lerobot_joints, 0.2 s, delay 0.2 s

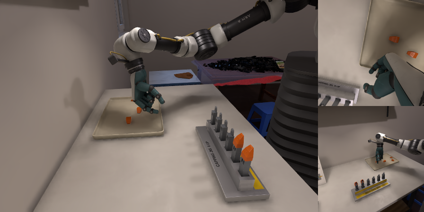R joints 27 54 73 74 -107 70, 416 -481 91, -13 86 -49, 18 -47 -87, 16, tips 15 25 124, 15 69 125, 7 44 74, -10 40 66, -21 39 59. Torso joints 329. Base. Camera 867 -147 366, -73 -53 -44, -57 82 -4
{"j1.pos": 26.5, "j2.pos": 54.1, "j3.pos": 73.4, "j4.pos": 74.1, "j5.pos": -107.3, "j6.pos": 70.2, "grip.pos": 17, "thumb_x.pos": 15.1, "thumb_y.pos": 25.1, "thumb_z.pos": 123.9, "index_x.pos": 15.0, "index_y.pos": 68.9, "index_z.pos": 125.4, "middle_x.pos": 6.6, "middle_y.pos": 43.6, "middle_z.pos": 73.7, "ring_x.pos": -9.5, "ring_y.pos": 39.8, "ring_z.pos": 66.3, "little_x.pos": -21.3, "little_y.pos": 38.8, "little_z.pos": 59.2, "t1.pos": 328.6, "forward.pos": 0.0, "left.pos": 0.0, "turn_left.pos": 0.0}

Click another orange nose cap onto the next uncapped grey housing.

{"j1.pos": 20.4, "j2.pos": 60.2, "j3.pos": 73.2, "j4.pos": 63.7, "j5.pos": -108.9, "j6.pos": 94.8, "grip.pos": 16, "thumb_x.pos": 15.2, "thumb_y.pos": 24.9, "thumb_z.pos": 123.9, "index_x.pos": 15.0, "index_y.pos": 68.7, "index_z.pos": 125.3, "middle_x.pos": 6.6, "middle_y.pos": 43.8, "middle_z.pos": 73.8, "ring_x.pos": -9.6, "ring_y.pos": 39.8, "ring_z.pos": 66.5, "little_x.pos": -20.6, "little_y.pos": 38.9, "little_z.pos": 58.5, "t1.pos": 328.6, "forward.pos": 0.0, "left.pos": 0.0, "turn_left.pos": 0.0}
